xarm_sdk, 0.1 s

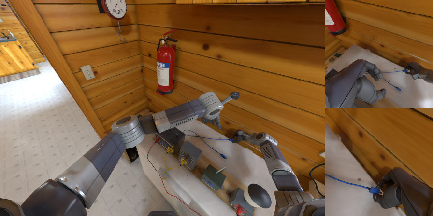R 560 -511 54, 7 21 -98, 95 -31 0, 0, tips 15 36 124, 16 58 125, 7 44 65, -9 41 58, -22 41 52. L 490 -283 314, -21 -52 -83, -96 -6 28, 26, tips 15 -26 125, 24 -67 125, 6 -68 126, -10 -40 66, -22 -39 60. Base. Head 0 42. Camera 119 -4 766, 74 0 -67, 0 -100 0
right.set_servo_cartesian([560.3, -510.7, 54.2, 179.9, -12.7, 72.0])
right.set_gripper_position(3)
right.move_thumb(14.9, 35.9, 123.9)
right.move_index(16.4, 58.1, 125.2)
right.move_middle(6.6, 44.2, 64.7)
right.move_ring(-9.5, 41.0, 57.6)
right.move_little(-21.6, 41.2, 52.1)
left.set_servo_cartesian([489.8, -283.0, 313.7, 161.3, -28.9, -76.9])
left.set_gripper_position(233)
left.move_thumb(14.7, -26.3, 124.6)
left.move_index(24.0, -67.2, 125.4)
left.move_middle(6.3, -68.0, 125.6)
left.move_ring(-10.0, -40.1, 65.7)
left.move_little(-21.5, -38.9, 59.7)
base.move(0.0, 0.0, 0.0)
head.move(-0.1, 42.0)

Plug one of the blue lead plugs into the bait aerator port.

right.set_servo_cartesian([547.0, -490.8, 86.1, 177.4, -12.2, 77.8])
right.set_gripper_position(5)
right.move_thumb(17.1, 52.5, 117.5)
right.move_index(18.8, 41.5, 119.0)
right.move_middle(6.6, 44.1, 63.5)
right.move_ring(-10.5, 41.8, 56.1)
right.move_little(-21.4, 41.5, 51.3)
left.set_servo_cartesian([485.7, -277.8, 314.3, 156.4, -29.0, -72.8])
left.set_gripper_position(236)
left.move_thumb(14.7, -26.4, 124.6)
left.move_index(23.8, -67.3, 125.9)
left.move_middle(6.4, -68.0, 125.8)
left.move_ring(-10.0, -40.1, 65.4)
left.move_little(-21.3, -39.1, 59.9)
base.move(0.1, 0.0, 0.0)
head.move(0.0, 41.9)
